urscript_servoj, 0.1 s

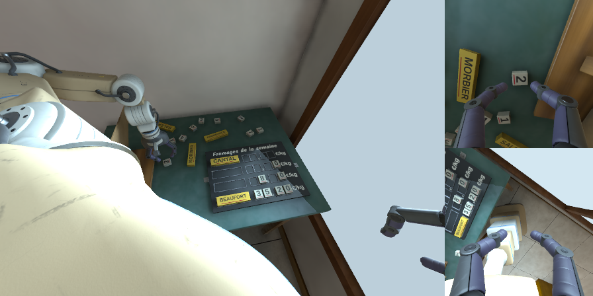R joints 139 25 -112 126 -63 35 -68, 293 -180 1134, 0 0 -100, -18 -98 0, 40, tips 0 -29 146, 0 28 147. L joints 100 94 -120 129 -74 -14 97, 189 468 906, 1 -1 -100, -90 44 -1, 40, tips 0 29 146, 0 -28 147. Torso joints 571. Base. Head 40 52. Camera 73 50 1433, 47 39 -79, 64 -77 0
servoj([2.4289, 0.4306, -1.9517, 2.2071, -1.1038, 0.6080, -1.1887]) # right
rq_move(174) # right
set_thumb([0.000, -0.029, 0.146]) # right
set_index([0.000, 0.028, 0.147]) # right
servoj([1.7417, 1.6489, -2.0951, 2.2518, -1.2832, -0.2361, 1.6863]) # left
rq_move(174) # left
set_thumb([0.000, 0.029, 0.146]) # left
set_index([0.000, -0.028, 0.147]) # left
set_torso([0.571])
set_base([0.000, 0.000, 0.0000])
set_head([0.6971, 0.9120])

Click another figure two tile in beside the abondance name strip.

servoj([1.7308, 1.6470, -2.1057, 2.2458, -1.2634, -0.2461, 1.6785]) # left
set_thumb([0.000, 0.028, 0.145]) # left
set_base([0.000, 0.000, -0.0002])
